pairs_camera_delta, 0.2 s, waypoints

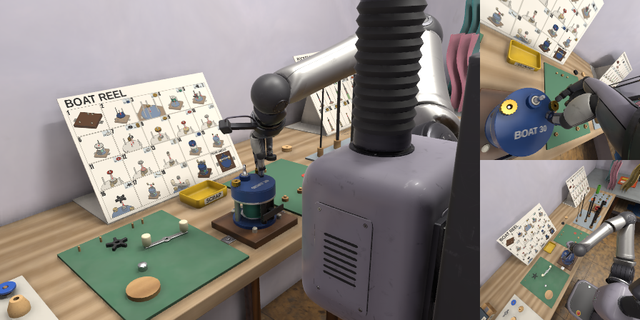R 42 18 861, 5 94 35, -9 -34 93, 14, tips 13 21 104, 13 57 105, 6 37 62, -9 34 55. Base. Camera 429, -5 -94 -35

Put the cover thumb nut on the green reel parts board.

position x=+0 y=+0 z=+0 rotation rx=-0.3 ry=+0.1 rz=-0.1 grip=+1 thumb thumb_x=+0 thumb_y=+1 thumb_z=+0 index index_x=+0 index_y=+0 index_z=+0 middle middle_x=+0 middle_y=+0 middle_z=+0 ring ring_x=+0 ring_y=+0 ring_z=+0 | base forward=+0 left=+0 turn_left=+0.0
